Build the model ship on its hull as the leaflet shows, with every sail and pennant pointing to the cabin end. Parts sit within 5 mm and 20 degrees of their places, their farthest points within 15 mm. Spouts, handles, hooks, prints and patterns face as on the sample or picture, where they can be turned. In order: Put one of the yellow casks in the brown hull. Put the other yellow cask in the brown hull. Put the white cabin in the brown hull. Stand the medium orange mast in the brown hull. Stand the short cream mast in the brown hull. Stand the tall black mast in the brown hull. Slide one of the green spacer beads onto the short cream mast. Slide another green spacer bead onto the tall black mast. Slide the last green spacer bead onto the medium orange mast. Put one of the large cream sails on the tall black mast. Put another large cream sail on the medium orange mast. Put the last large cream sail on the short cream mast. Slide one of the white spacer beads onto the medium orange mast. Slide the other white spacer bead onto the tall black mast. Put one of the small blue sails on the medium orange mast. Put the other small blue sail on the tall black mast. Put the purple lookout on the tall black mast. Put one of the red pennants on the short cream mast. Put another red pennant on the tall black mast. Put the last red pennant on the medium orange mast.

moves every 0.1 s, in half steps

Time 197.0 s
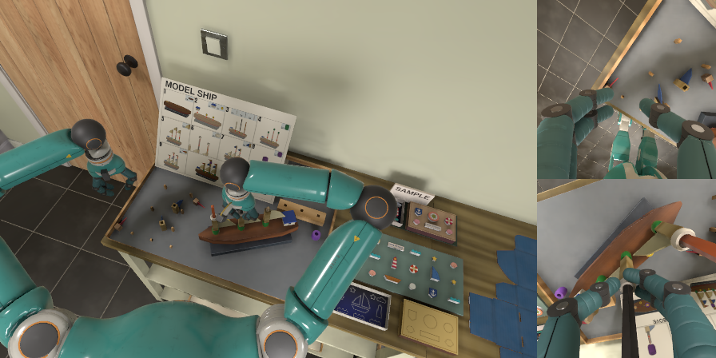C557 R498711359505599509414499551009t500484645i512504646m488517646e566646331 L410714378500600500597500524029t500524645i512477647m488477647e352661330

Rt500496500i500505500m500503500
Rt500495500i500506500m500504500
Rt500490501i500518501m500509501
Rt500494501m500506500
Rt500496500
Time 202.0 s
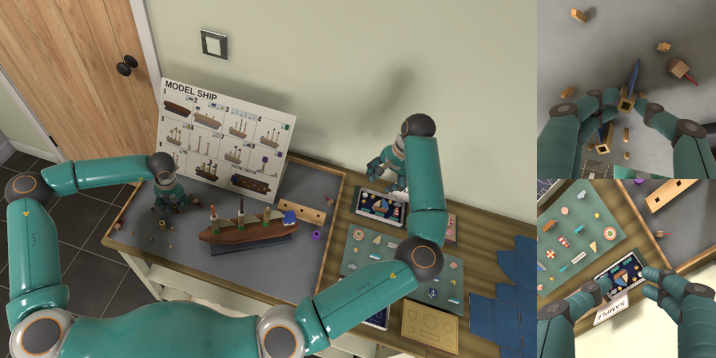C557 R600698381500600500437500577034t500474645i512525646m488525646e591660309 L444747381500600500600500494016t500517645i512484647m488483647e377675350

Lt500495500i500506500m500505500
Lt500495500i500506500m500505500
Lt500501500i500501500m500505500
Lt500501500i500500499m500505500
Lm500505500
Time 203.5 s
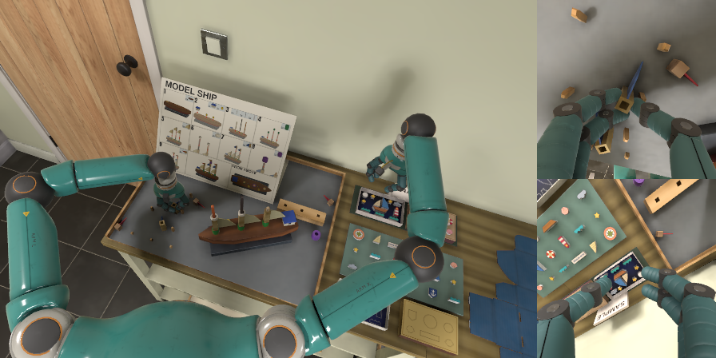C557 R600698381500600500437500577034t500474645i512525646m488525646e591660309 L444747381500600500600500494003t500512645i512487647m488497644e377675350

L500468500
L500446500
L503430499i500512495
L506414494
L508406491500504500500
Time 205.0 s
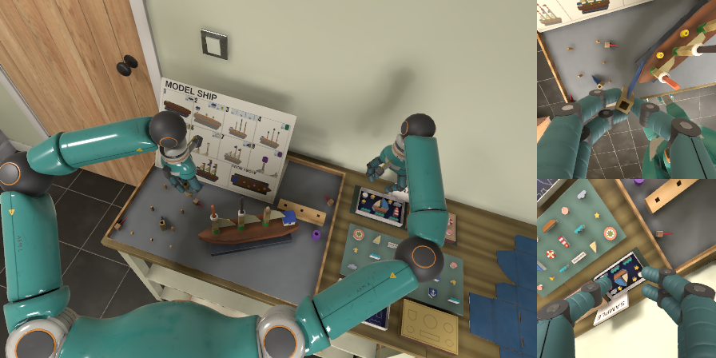C557 R600698381500600500437500577034t500474645i512525646m488525646e591660309 L465686362501600505580502440003t500512645i512487647m488496645e391647344

L562472445504534500500
L552484446503534502500e540480493
L534500458503534502500
L517510473504532500500
L505510489503520499500
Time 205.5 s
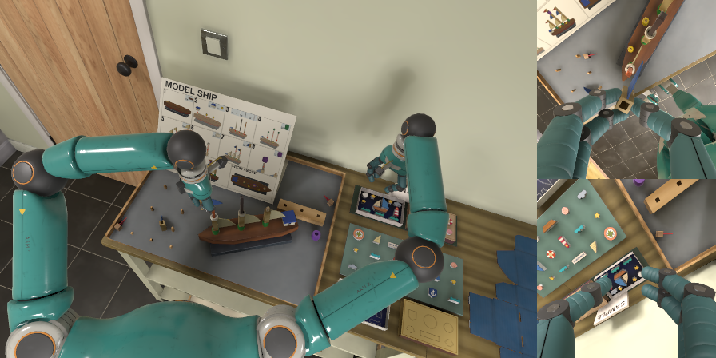C557 R600698381500600500437500577034t500474645i512525646m488525646e591660309 L474684351502600509558506419003t500512645i512487647m488496645e400643343

hold
L500500500498500499500
hold
L502500501
L509502508499500502500
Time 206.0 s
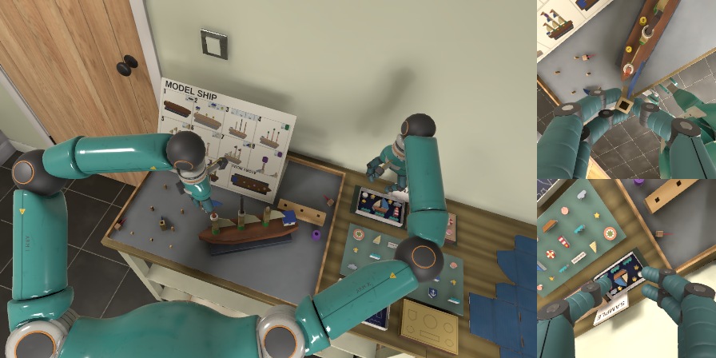C557 R600698381500600500437500577034t500474645i512525646m488525646e591660309 L475684351503600508558505418003t500512645i512487647m488496645e400644343

L517504514497500501500
L522504517497500501500i500514494m500500501
L522504517497500501500
L514504511
L504506505
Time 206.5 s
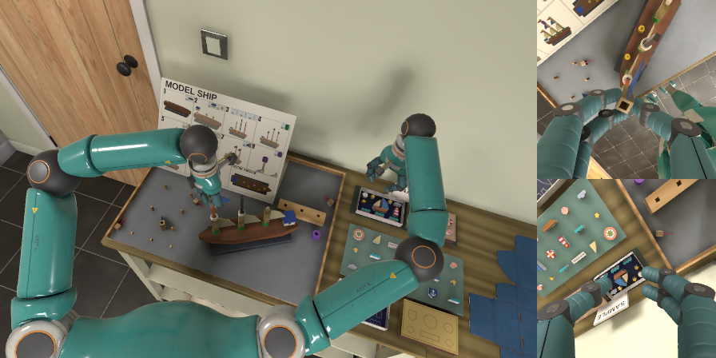C557 R600698381500600500437500577034t500474645i512525646m488525646e591660309 L479685355502600506558504418003t500512645i512487647m488496646e405645344

L500508500
L500508500
L500508500t500492496m500501499
L500508500
L500512500
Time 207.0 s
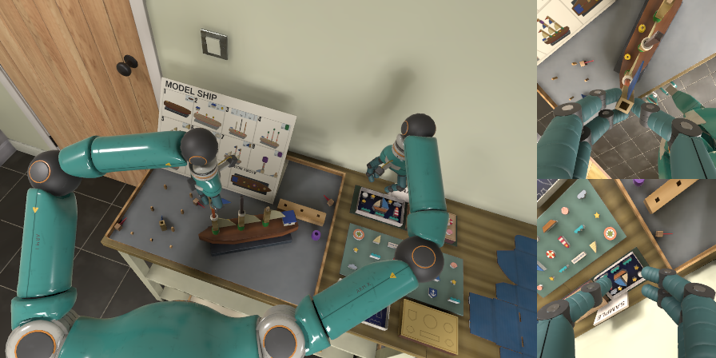C557 R600698381500600500437500577034t500474645i512525646m488525646e591660309 L479687355502600506558504418003t500512645i512487647m488496645e405646345

L500516500
L500512500
hold
hold
L500512500
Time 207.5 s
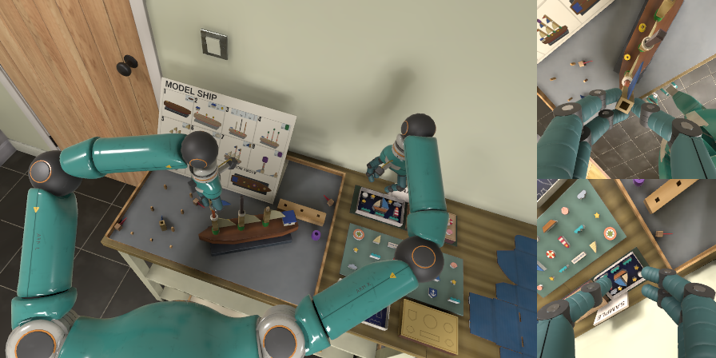C557 R600698381500600500437500577034t500474645i512525646m488525646e591660309 L479690355502600506558504418003t500512645i512487647m488496645e405647345

L500528500
L500544500499500502500
L501554498
L501548498e496514507
L500534500
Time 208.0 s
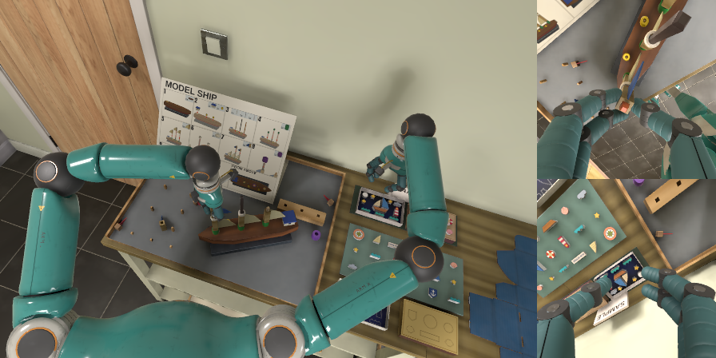C557 R600698381500600500437500577034t500474645i512525646m488525646e591660309 L479701355501600506557504418003t500512645i512487647m488496645e404652348

L500516500
hold
hold
Lt500494498i500510496
Lt500498499i500504499
Lt500501500i500499500m500499500
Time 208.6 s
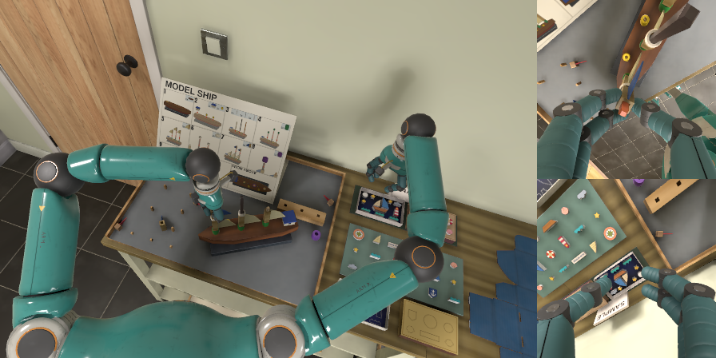C557 R600698381500600500437500577034t500474645i512525646m488525646e591660309 L479702355501600506557504418004t500513645i512487647m488496645e404652348

Lt500502500i500498500m500497500
Lt500503500i500497500m500496500
Lt500504500i500496500m500495501
Lt500509500i500492499m500486501
Lt500506500i500494499m500486501
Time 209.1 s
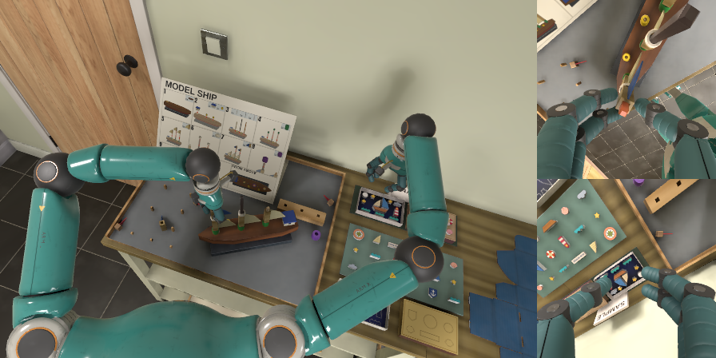C557 R600698381500600500437500577034t500474645i512525646m488525646e591660309 L479702355501600506558504418019t500520645i512480647m488487646e404652348

Li500496500
Lt500501500
Lt500501500
hold
hold
L498484499m500499500
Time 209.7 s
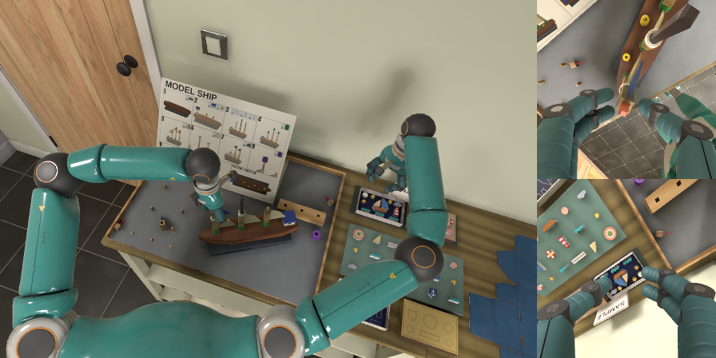C557 R600698381500600500437500577034t500474645i512525646m488525646e591660309 L479702355501600506557504418027t500523645i512478647m488479646e404652348

L494468498
L474454495
L452456490500498500500
L427484491500484500500
L413520498498472499500
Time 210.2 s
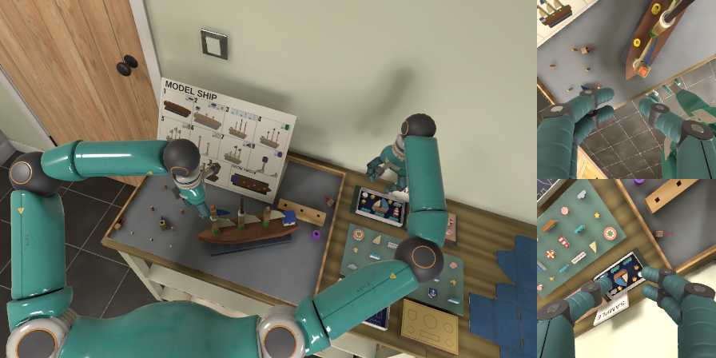C557 R600698381500600500437500577034t500474645i512525646m488525646e591660309 L470694353501600506561504421028t500523645i512478647m488478646e395649345

L415550514497466498500
L423562531496464500500e428530494
L427560543496462500500e433528490
L428554549498462499500
L426556540497464501500
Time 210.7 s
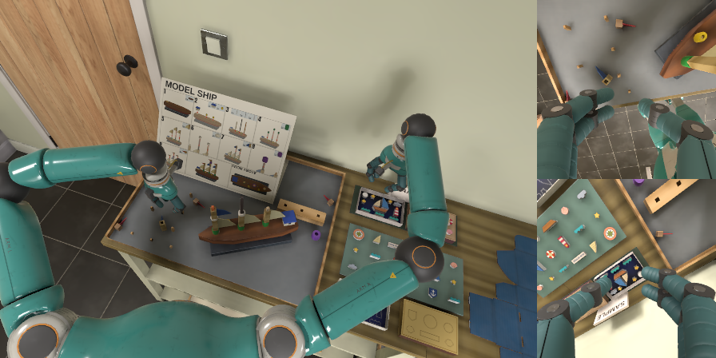C557 R600698381500600500437500577034t500474645i512525646m488525646e591660309 L447710363501600504586501448028t500523645i512478647m488478646e375656343

L429562528497464501500
L449580517498464499500
L471594508498464499500
L486594503497464501500e488538507
L493584503497464501500e497528508
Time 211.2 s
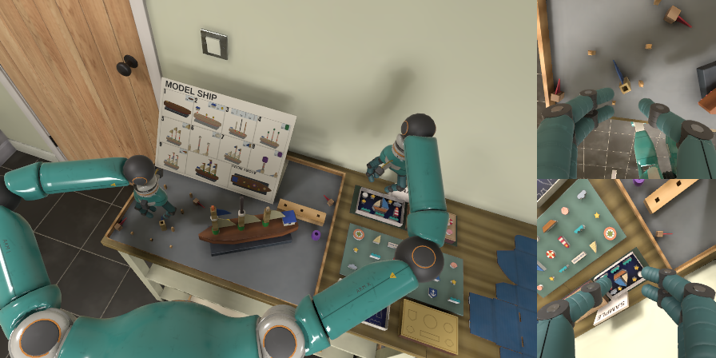C557 R600698381500600500437500577034t500474645i512525646m488525646e591660309 L437732366500600501598500480028t500523645i512478647m488478646e365667342

L497566501497464501500
L500546500498466499500
L500522500500480500500
L500506500500494500500
hold
L500500500500500500500
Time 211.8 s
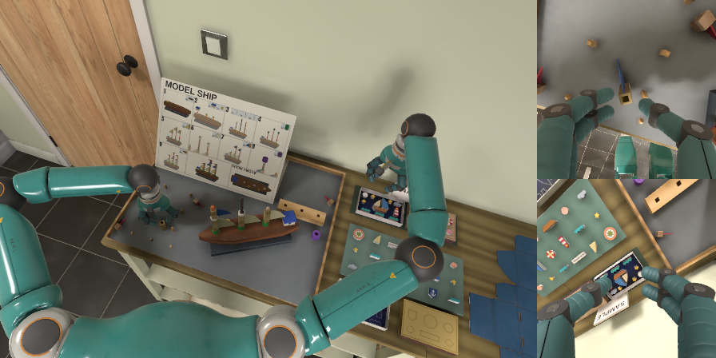C557 R600698381500600500437500577034t500474645i512525646m488525646e591660309 L437740366500600500600500499028t500523645i512478647m488478646e365671343

hold
L500502500500502500500
L500506500500504500500
L500512500
L500518500
L500526500
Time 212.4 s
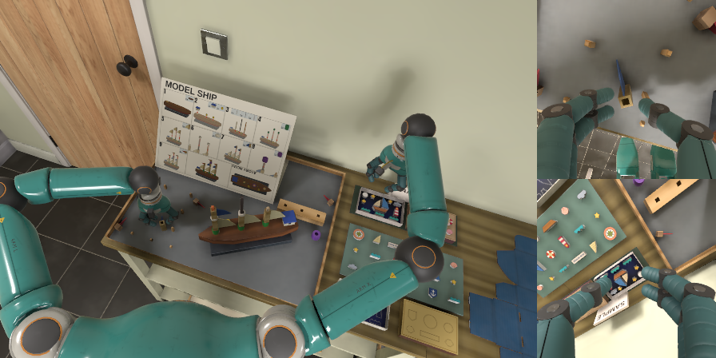C557 R600698381500600500437500577034t500474645i512525646m488525646e591660309 L436743366500600500600500497028t500523645i512478647m488478646e365672344

L500528500
L500518500
hold
hold
Lt500497500i500505499m500504500
Lt500496500
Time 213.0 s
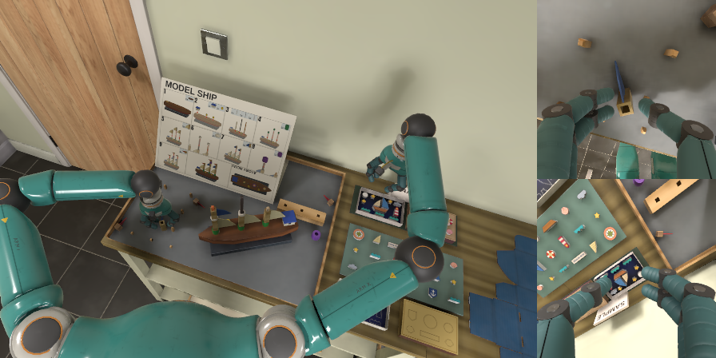C557 R600698381500600500437500577034t500474645i512525646m488525646e591660309 L437746366500600500600500497028t500523645i512478647m488478646e366674344

Lt500496500i500505500m500504500
Lt500496500i500504500m500504500
Lt500496500i500504500m500504500
Lt500496500i500505500m500504500
Lt500496500i500504500m500504500
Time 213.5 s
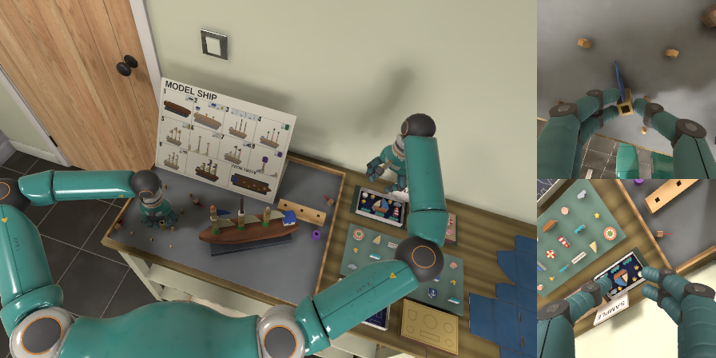C557 R600698381500600500437500577034t500474645i512525646m488525646e591660309 L436746366500600500600500497014t500516645i512485646m488485646e366674344

Lt500496500i500504500m500504500
Lt500501500i500505500m500505500
Lt500499500i500501500m500501500
Lt500495498i500503498m500503498
Lt500489496i500504498m500505498
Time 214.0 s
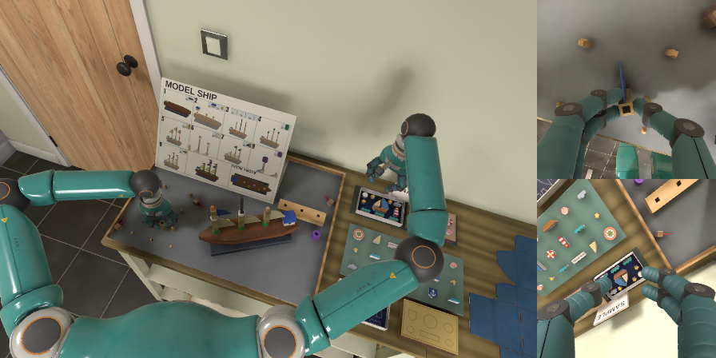C557 R600698381500600500437500577034t500474645i512525646m488525646e591660309 L436746366500600500600500497010t500515646i512488647m488487647e366674344

Lt500488495i500507497m500507497
Lt500490496
Lm500509496
Li500507497
Lm500509497
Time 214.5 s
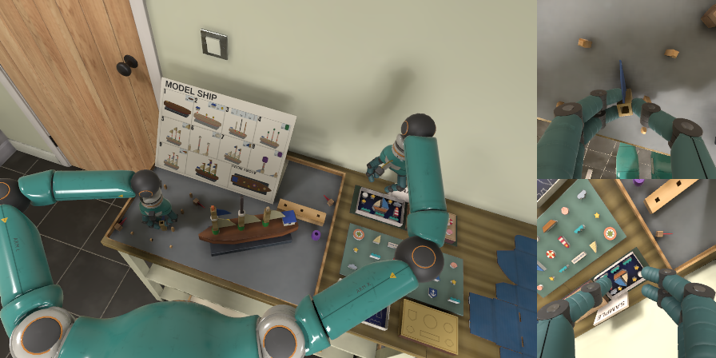C557 R600698381500600500437500577034t500474645i512525646m488525646e591660309 L436746366500600500600500497008t500513645i512489646m488487646e366674344

L500498500
L500488500
L502476501500502500500
L509460501500516500500
L519448500502530501500
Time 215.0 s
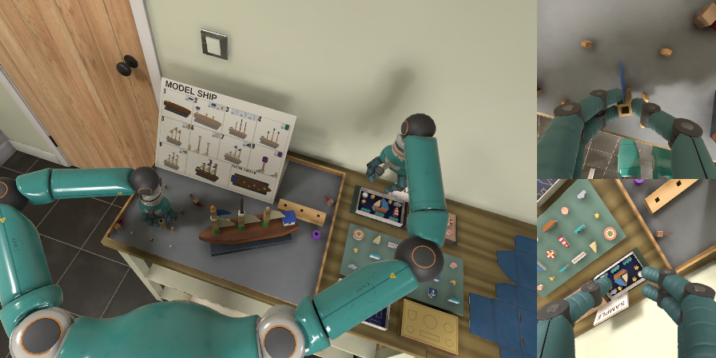C557 R600698381500600500437500577034t500474645i512525646m488525646e591660309 L437743366500600500600500496008t500513645i512489646m488487647e366672344

L530436498502536501500
L539430499502538501500e533464507
L546426499500538500500e538462508
L549428498500538500500
L550430499500538500500
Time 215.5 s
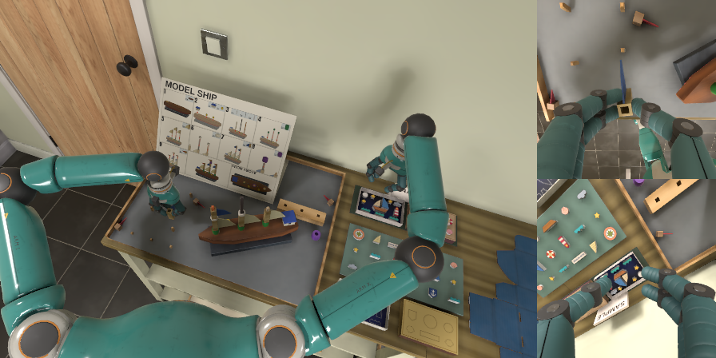C557 R600698381500600500437500577034t500474645i512525646m488525646e591660309 L447723366500600501591500459008t500513645i512489646m488487647e375663346

L550430499502538501500
L550428499502538501500
L552428500502538501500
L549430501500538500500
L549430501500538500500
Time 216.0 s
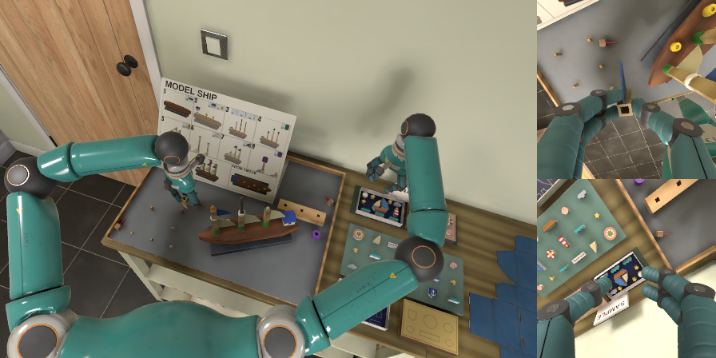C557 R600698381500600500437500577034t500474645i512525646m488525646e591660309 L461704366500600502571502430008t500513645i512489646m488487647e388656348

L552432500502538501500e560466496
L556436498502536501500
L561440494502536501500
L566444490502538501500
L570450488502538501500
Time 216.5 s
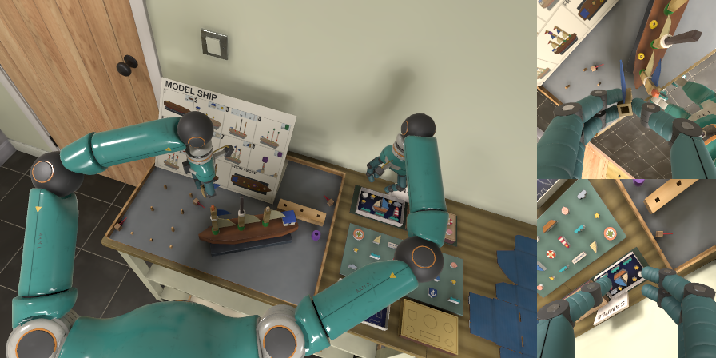C557 R600698381500600500437500577034t500474645i512525646m488525646e591660309 L477687365500600503543503410008t500513645i512489646m488487647e406649346

L570454488502538501500
L561460490502538501500
L551468490502538501500
L539480492502538501500
L528490494501534503500
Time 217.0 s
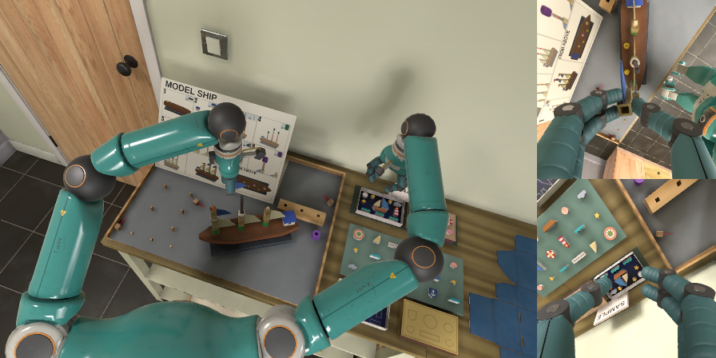C557 R600698381500600500437500577034t500474645i512525646m488525646e591660309 L491678362500600504512504401008t500513645i512489646m488487647e424645342

L516496498502522501500
L506500499
hold
hold
L511502498
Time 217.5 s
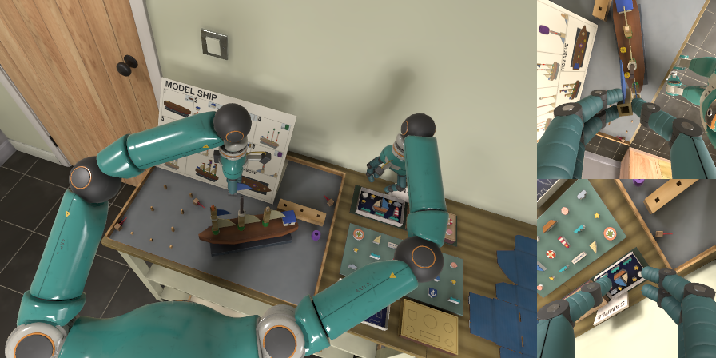C557 R600698381500600500437500577034t500474645i512525646m488525646e591660309 L494677361500600505499505400008t500513645i512489646m488487647e426645341

L522502495499500502500
L527504491498500503500
L524504492
L515506495
L506506499
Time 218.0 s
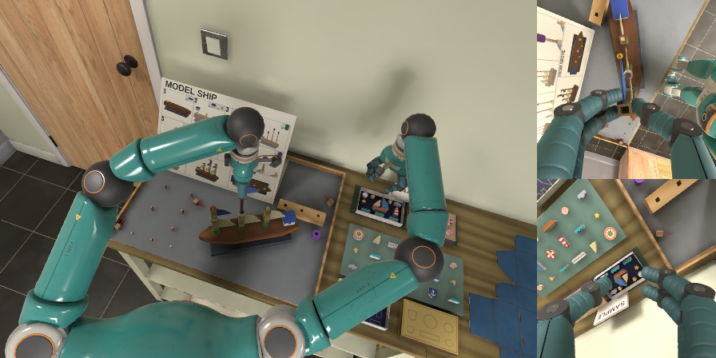C557 R600698381500600500437500577034t500474645i512525646m488525646e591660309 L499678359498600504499504400008t500513645i512489646m488487647e432646339

L501508503
L499508502
L500508500i500506498m500510496
L500508500
L500512500
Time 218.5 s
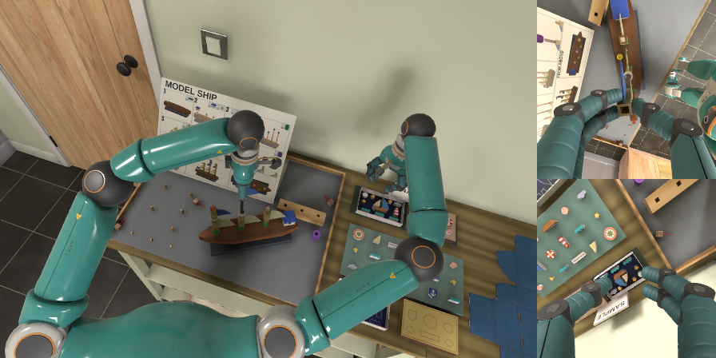C557 R600698381500600500437500577034t500474645i512525646m488525646e591660309 L499680360498600504499504400008t500513645i512489646m488487646e432647340

L500516500
L500512500
hold
hold
L500512500
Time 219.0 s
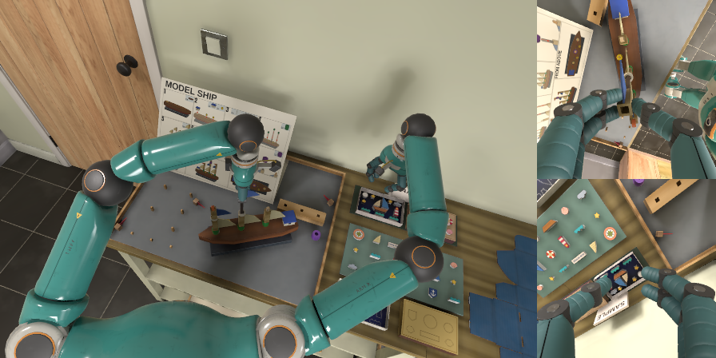C557 R600698381500600500437500577034t500474645i512525646m488525646e591660309 L499683360498600504499504400008t500513645i512489646m488487646e431648341

L498526499
L498544499
L500556500
L499564502
L499562502e487524516
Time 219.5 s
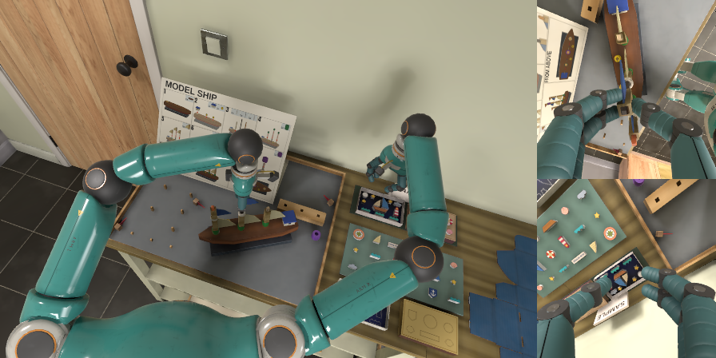C557 R600698381500600500437500577034t500474645i512525646m488525646e591660309 L499695359498600504499504400008t500513645i512489646m488487646e428654345

L500548500
L500534500
L500518500
hold
hold
